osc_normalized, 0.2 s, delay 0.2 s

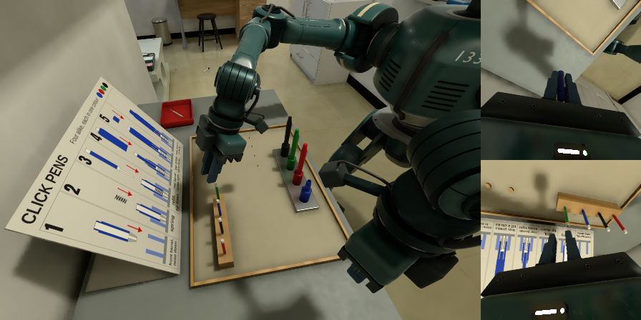R 640 -109 131, 38 -2 -92, -4 100 -3, 18. L 547 203 175, 0 0 -100, -100 0 0, 13. Base. Camera 737 210 503, -34 -61 -72, -85 52 -3

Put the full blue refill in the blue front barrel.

[0.012, 0.091, 0.006, 0.004, 0.018, 0.062, 0.66, 0.000, 0.000, 0.000, 0.000, 0.000, 0.000, 0.84, 0.000, 0.000, 0.000]
